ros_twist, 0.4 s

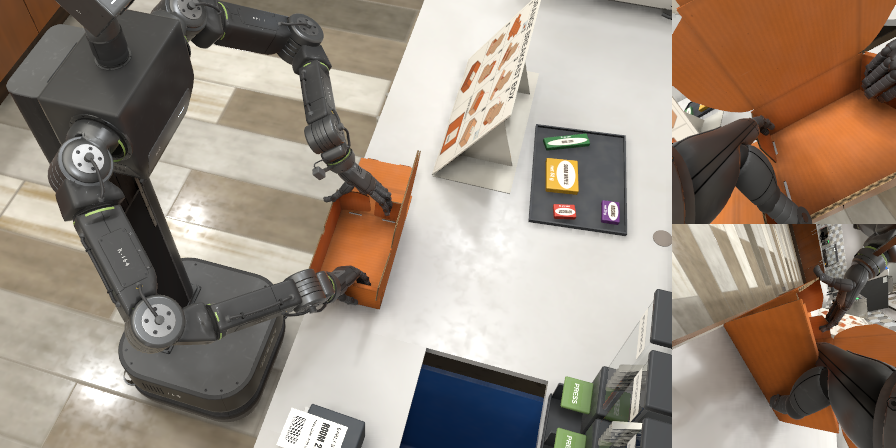R 549 -113 914, 49 2 -87, -5 100 0, 11, tips 12 27 105, 18 48 105, 4 54 104, -10 52 102, -23 49 92. L 493 85 948, -8 -27 -96, -99 -10 11, 81, tips 16 31 88, 18 -110 90, 3 -111 91, -12 -111 88, -26 -105 70. Base. Camera 789 -849 2323, -20 53 -83, 95 30 -3

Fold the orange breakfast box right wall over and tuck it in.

right_twist: {linear: {x: 0.000, y: 0.001, z: -0.005}, angular: {x: 0.00, y: 0.00, z: 0.00}}
right_gripper: {position: 0.000}
right_thumb: {thumb_x: 0.000, thumb_y: 0.000, thumb_z: 0.000}
right_index: {index_x: 0.000, index_y: 0.000, index_z: 0.000}
right_middle: {middle_x: 0.000, middle_y: 0.000, middle_z: 0.000}
right_ring: {ring_x: 0.000, ring_y: 0.000, ring_z: 0.000}
right_little: {little_x: 0.000, little_y: 0.000, little_z: 0.000}
left_twist: {linear: {x: 0.001, y: 0.000, z: 0.000}, angular: {x: 0.00, y: 0.00, z: 0.00}}
left_gripper: {position: 0.081}
left_thumb: {thumb_x: -0.004, thumb_y: 0.002, thumb_z: -0.002}
left_index: {index_x: 0.000, index_y: 0.000, index_z: 0.000}
left_middle: {middle_x: 0.000, middle_y: -0.001, middle_z: -0.003}
left_ring: {ring_x: 0.000, ring_y: 0.000, ring_z: 0.000}
left_little: {little_x: 0.000, little_y: 0.000, little_z: 0.000}
cmd_vel: {linear: {x: 0.000, y: 0.000}, angular: {z: 0.000}}
